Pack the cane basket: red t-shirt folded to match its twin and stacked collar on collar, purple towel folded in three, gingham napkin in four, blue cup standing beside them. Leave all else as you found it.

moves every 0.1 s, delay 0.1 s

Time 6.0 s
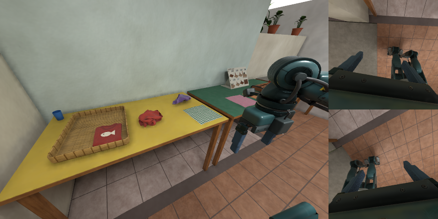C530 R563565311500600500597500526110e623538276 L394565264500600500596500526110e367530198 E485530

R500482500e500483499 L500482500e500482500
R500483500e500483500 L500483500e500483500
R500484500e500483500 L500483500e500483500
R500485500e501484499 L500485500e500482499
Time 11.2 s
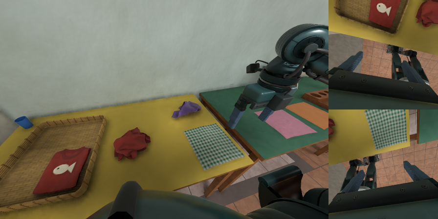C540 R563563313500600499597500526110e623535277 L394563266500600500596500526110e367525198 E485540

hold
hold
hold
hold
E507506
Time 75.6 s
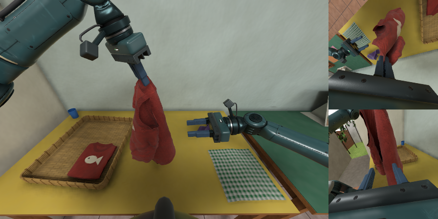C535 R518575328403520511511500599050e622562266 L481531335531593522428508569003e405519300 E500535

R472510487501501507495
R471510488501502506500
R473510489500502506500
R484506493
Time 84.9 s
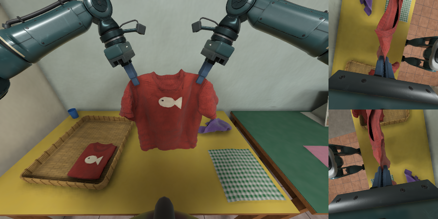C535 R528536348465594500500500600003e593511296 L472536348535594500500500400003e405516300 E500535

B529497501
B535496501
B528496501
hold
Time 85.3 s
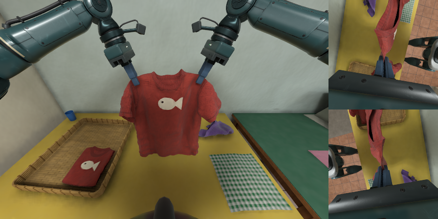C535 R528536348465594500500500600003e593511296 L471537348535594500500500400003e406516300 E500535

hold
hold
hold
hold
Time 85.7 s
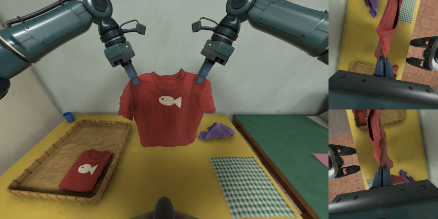C535 R528536348465594500500499600003e593511296 L472536348535594501500501400003e405516300 E500535

hold
hold
hold
hold
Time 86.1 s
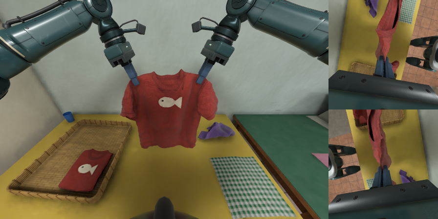C535 R528536348465594500500500600003e593511295 L472536348535594500500500400003e405516300 E500535

hold
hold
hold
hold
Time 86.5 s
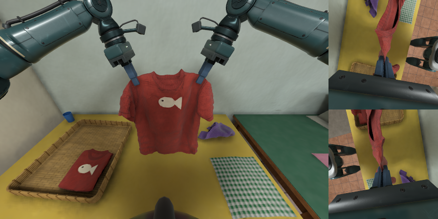C535 R528536348465594500500500600003e593511295 L472536348535594500500500400003e405516300 E500535

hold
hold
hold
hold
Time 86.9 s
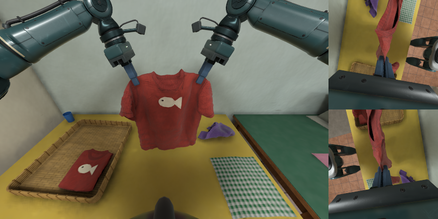C535 R528536348465594500500500600003e593511295 L472536348535594500500500400003e405516300 E500535

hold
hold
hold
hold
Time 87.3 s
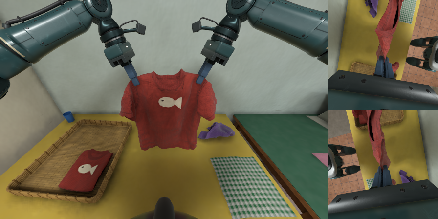C535 R528536348465594500500500600003e593511295 L472536348535594500500500400003e405516300 E500535

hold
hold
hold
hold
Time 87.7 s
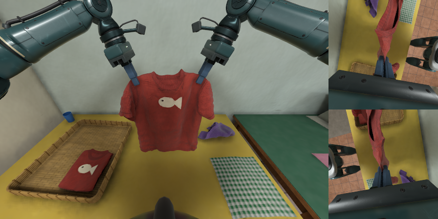C535 R528536348465594500500500600003e593511295 L472536348535594500500500400003e405516300 E500535

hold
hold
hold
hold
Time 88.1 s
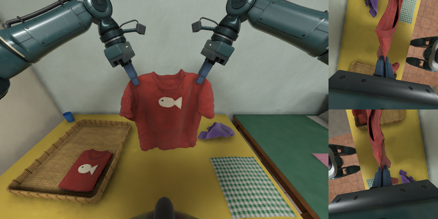C535 R528536348465594500500500600003e593511295 L472536348535594500500500400003e405516300 E500535

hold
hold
R500505514504500499500 L500505514504500501500
R500509528508500498500 L499509528508500502500
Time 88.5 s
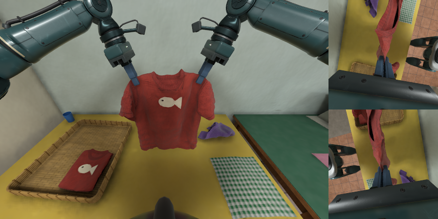C535 R528536349465594501500499600003e592511296 L471536349534594501500501400003e406516300 E500535

R500512535510501498500 L499512535510499502500
R500511535510501498500 L499511535510499502500
R500510533510501498500e490501506 L499510534510499502500
R499510533511501497500 L499510533510499502500
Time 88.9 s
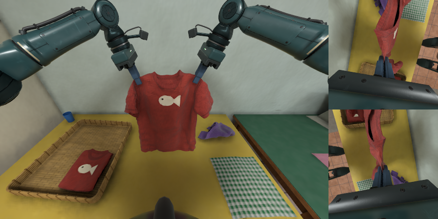C535 R528541363469594514500486599003e588513299 L471541363531594514501514401003e410518303 E500535

R500510534511501497500 L499511534511499502500
R499511534510500498500 L499511534511500502500e509501504
R500511534510501498500 L499510534510500502500
R500510534511501498500 L499509534510499502500
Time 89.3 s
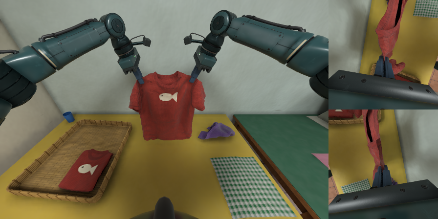C535 R527545376472592526500473596003e584514301 L470546376528592526500527404003e413519304 E500535

R500509533511501498500 L499510533510499502500
R500509531509501498500 L499509531510499502500
R500506519506500498500 L499506519506500502500
R500502507 L500502507503500501500
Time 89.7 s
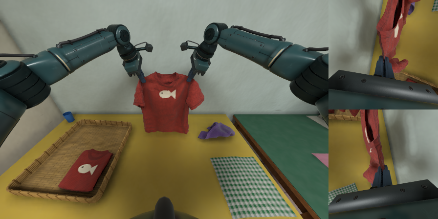C535 R527550391475588540500459591003e577518305 L470550391525588540500541409003e420522307 E500535

hold
hold
hold
hold
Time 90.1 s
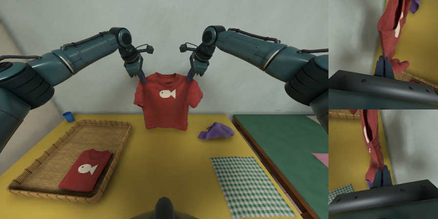C535 R527550391476588541500458591003e577518305 L470550392524588541500543410003e420522307 E500535

hold
hold
hold
hold
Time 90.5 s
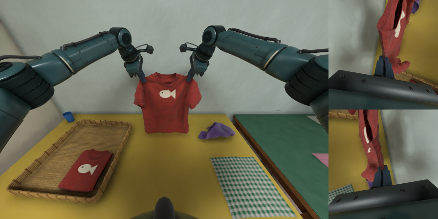C535 R527550391476588541500458591003e577518305 L470550392524588541500542409003e420522307 E500535

hold
R500506494e509498496 L499506493
R500513487500501500500 L499512487
R500516484 L500516484
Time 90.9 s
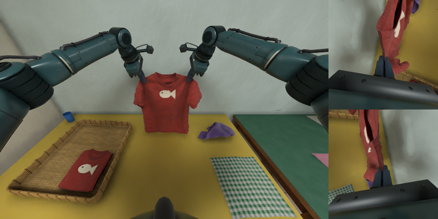C535 R527551391476588541500458591003e579518305 L469551391524588541500542409003e418522307 E500535

R500516484 L500516484
R500516485 L499516484499501500500
R500515484 L499515483
R500517481 L500517481
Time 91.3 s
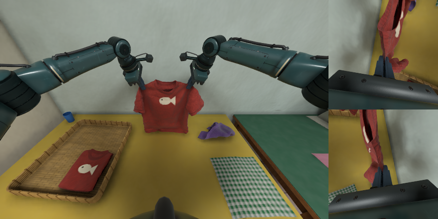C535 R527559383476588541501458591003e588520301 L469559383524588541499542409003e409526304 E500535

R500519479 L500519478e482505492
R500520478 L500520477e483503492
R500520478500500499500 L500519477500499500500
R500520478 L499520477
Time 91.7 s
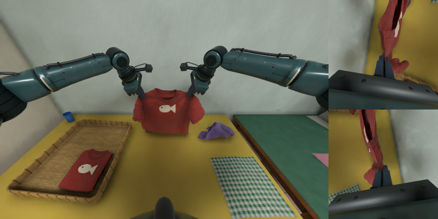C535 R527567374476588541501457590003e595523298 L469567374524588541499542409003e401529301 E500535

R500520478e512501492 L499520478500500501500
R500520478500501500500e511503493 L500520478
R501520477500501499500e511504493 L500520477
R500520477 L500519477
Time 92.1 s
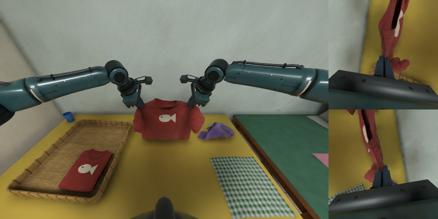C535 R527575364477588542501457590003e600524295 L469575364523588541499543409003e396532298 E500535

R500519478 L500520477499500501500
R500520478 L499520477
R500521478499500499500 L500520478
R500521477 L500520478
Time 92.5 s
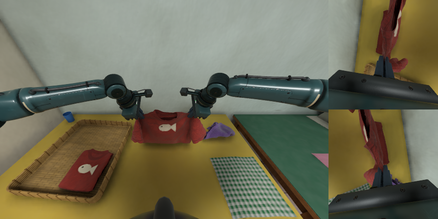C535 R527584355478588542501457590003e604527293 L469584355522589541499542409003e392535295 E500535

R500520478500501499500 L500520477500499501500
R501520478 L499520477
R501521478500500499500 L500521478e495506496
R500522479 L500521479e495505496
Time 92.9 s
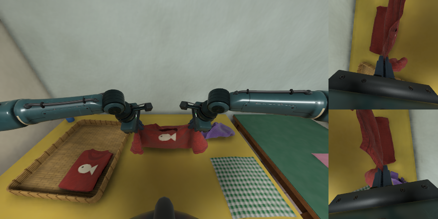C535 R528593345479589542501458591003e606530291 L469592345521589541500542409003e389538293 E500535

R500522479500500499500e504506498 L499521478
R500522478 L500521478500500501500
R500521478501501499500 L500521478
R500522479 L500522478
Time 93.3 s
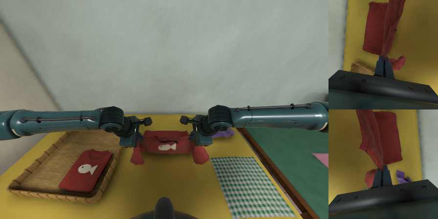C535 R527601337480589542500458591003e607533291 L469601337520589541500542409003e388541292 E500535

R500522479 L500521479501499500500
R500521479 L500521478
R500521478500500499500 L500521478
R500522478 L499521478500500501500
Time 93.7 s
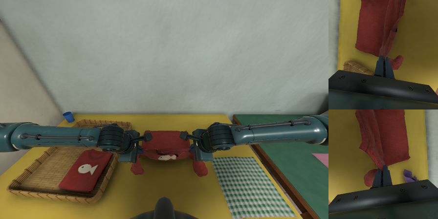C535 R527611327481589542501457590003e608540290 L469611327519589542500543410003e387548290 E500535

R500522479501500499500 L500521479
R500522479 L500521479
R500522478e497514501 L500521478
R500521478501501499500 L500521478501499501500
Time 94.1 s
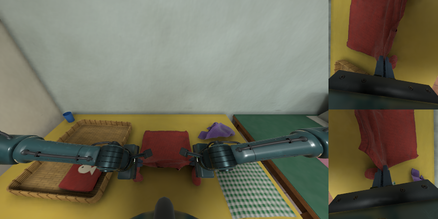C535 R527621317482588543501456590003e607547291 L469620317518589542499543410003e387554289 E500535

R500521477 L500521477
R500522477501501499500 L500522476501499501500e504517499
R500522477 L500522477
R500522477501500499500 L500521477502500501500
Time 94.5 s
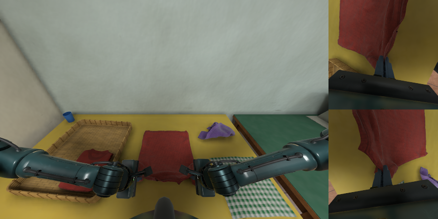C535 R527630308484588545501455589003e606555291 L469630307517588544500544410003e389562288 E500535

R500522477501500499500 L500521477
R500522477501501499500 L500521477501499501500
R500521477502501499500 L500521478501499501500
R500519480502500499500e492519498 L500519480502499501500
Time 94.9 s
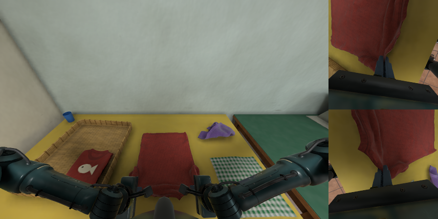C535 R527638299485588546501454589003e604563290 L469638299515588545499546411003e390569287 E500535

R500516484502500499500e493517497 L500516483
R500515485502500500500e498520490 L500514485502500500500
R501514486502500500500e502522485 L500513486502500500500
R501508491e502514489 L500508491
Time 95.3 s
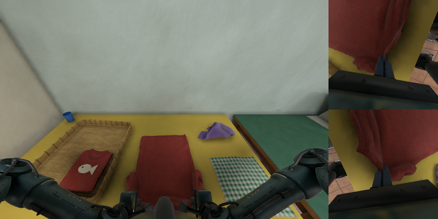C535 R527645291486586548501451587003e602572287 L469645291514587548500548412003e392576284 E500535

R500502497501500500500 L500503497
hold
hold
hold
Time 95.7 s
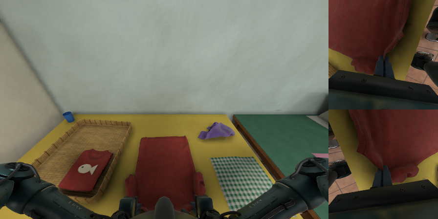C535 R527647289486586550501450587003e602575284 L469647289514586549499549413003e393578283 E500535

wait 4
E500502
E500517
E500541
E500559
E500558
hold
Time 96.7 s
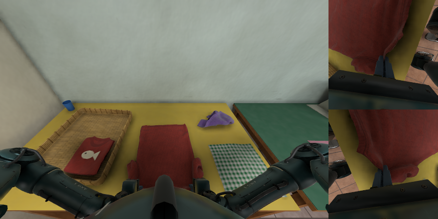C542 R527645290486586550501450587003e602572286 L469645290514586549499549413003e393576284 E500542

hold
hold
hold
hold
